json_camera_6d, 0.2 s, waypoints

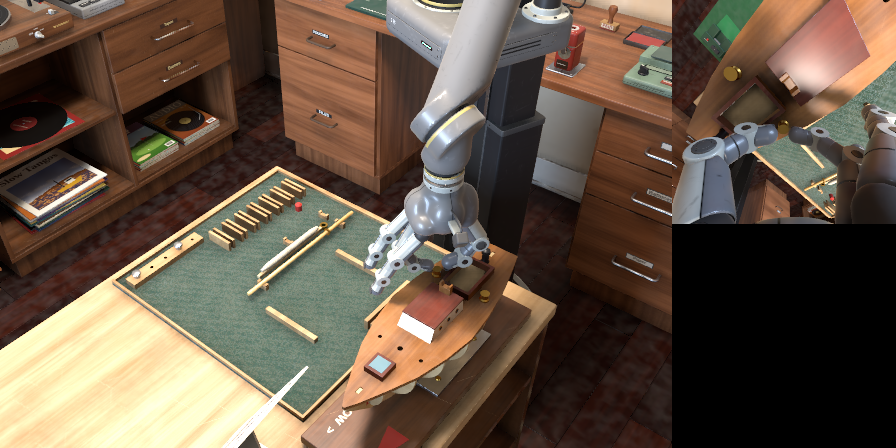R 167 71 1191, 4 76 64, -99 12 -8, 13, tips 0 -20 158, 30 106 170, 0 16 160, -30 106 170. Base. Camera 1806, -2 -76 -64
{"arm": {"position": [0.167, 0.071, 1.191], "rotation": [0.138, 0.634, -0.761, -0.990, 0.116, -0.083], "gripper": 0.013, "thumb": [0.000, -0.020, 0.158], "index": [0.030, 0.106, 0.170], "middle": [0.000, 0.016, 0.160], "ring": [-0.030, 0.106, 0.170]}, "base": [0.000, 0.000, 0.000]}

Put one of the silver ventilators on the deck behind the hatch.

{"arm": {"position": [0.163, 0.056, 1.180], "rotation": [0.147, 0.633, -0.760, -0.989, 0.120, -0.090], "gripper": 0.019, "thumb": [0.000, -0.023, 0.158], "index": [0.030, 0.120, 0.160], "middle": [0.000, 0.020, 0.160], "ring": [-0.030, 0.120, 0.161]}, "base": [0.000, 0.000, 0.000]}
